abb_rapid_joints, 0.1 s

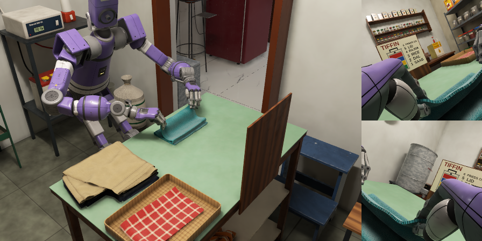R joints 86 54 -70 102 33 -14 50, 624 -106 874, 40 47 -79, 74 33 58, 0, tips 17 37 123, 21 49 125, 4 45 124, -12 47 122. L joints 59 36 -28 103 53 -35 5, 622 101 874, 41 -46 -79, -75 33 -58, 0, tips 15 -35 124, 21 -49 125, 3 -45 124, -13 -47 121. Torso joints 348. Base. Camera 1595 -1064 1766, -56 62 -54, 75 66 -2
T_ROB_R: MoveAbsJ [86.4,53.7,-69.6,101.5,33.1,-14.0,49.6], vmax, fine, tool0;
T_ROB_R: g_MoveTo 0.0;
T_ROB_R: Set_thumb [16.9,36.6,123.3];
T_ROB_R: Set_index [20.9,49.0,125.2];
T_ROB_R: Set_middle [3.8,44.7,124.4];
T_ROB_R: Set_ring [-12.2,47.0,121.9];
T_ROB_L: MoveAbsJ [59.3,36.0,-27.6,102.5,53.1,-35.1,5.2], vmax, fine, tool0;
T_ROB_L: g_MoveTo 0.0;
T_ROB_L: Set_thumb [15.1,-34.8,123.6];
T_ROB_L: Set_index [20.7,-48.9,125.1];
T_ROB_L: Set_middle [3.0,-44.6,124.1];
T_ROB_L: Set_ring [-12.8,-46.7,121.4];
Set_torso [348.3];
Set_base [0.0,0.0,0.0];

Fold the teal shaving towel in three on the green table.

T_ROB_R: MoveAbsJ [80.1,52.8,-64.8,101.7,27.6,-12.8,50.1], vmax, fine, tool0;
T_ROB_R: Set_thumb [19.8,68.4,107.5];
T_ROB_R: Set_index [18.6,27.3,114.0];
T_ROB_R: Set_middle [5.5,36.4,119.0];
T_ROB_L: MoveAbsJ [56.5,36.3,-27.8,102.9,52.4,-31.4,3.4], vmax, fine, tool0;
T_ROB_L: Set_thumb [18.9,-66.8,108.5];
T_ROB_L: Set_index [18.1,-28.2,113.8];
T_ROB_L: Set_middle [5.1,-37.3,119.1];
T_ROB_L: Set_ring [-12.7,-46.9,121.1];
